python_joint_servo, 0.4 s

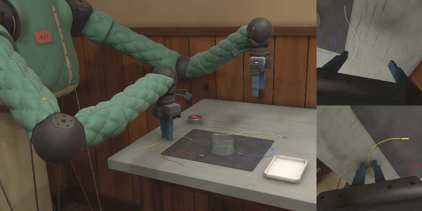R joints 60 25 -83 117 -117 96 29, 567 61 12, 0 0 -100, 86 -50 0, 21. L joints 51 33 -38 94 55 -116 37, 843 264 145, 0 0 -100, 0 100 0, 110. Torso joints 685. Camera 1086 -1061 487, -42 86 -28, 90 42 -6
right.servo_j([1.054, 0.435, -1.451, 2.038, -2.046, 1.681, 0.502])
right.gripper.move(0.021)
left.servo_j([0.886, 0.572, -0.655, 1.637, 0.968, -2.021, 0.651])
left.gripper.move(0.110)
torso.move(0.685)

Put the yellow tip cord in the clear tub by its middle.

right.servo_j([1.052, 0.434, -1.454, 2.035, -2.048, 1.679, 0.501])
right.gripper.move(0.015)
left.servo_j([0.886, 0.572, -0.655, 1.635, 0.968, -2.021, 0.650])
